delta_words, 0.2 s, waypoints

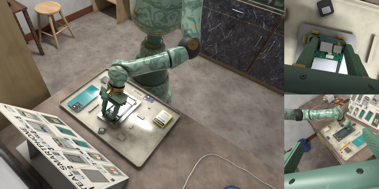R -260 312 959, 45 30 -84, -89 10 -44, 110. L -103 709 482, -23 92 -30, -79 0 61, 49. Camera 748, 5 77 64, 100 -6 0

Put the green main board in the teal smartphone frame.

R right 0 L left 1 near 1 tipaway 0 open 15
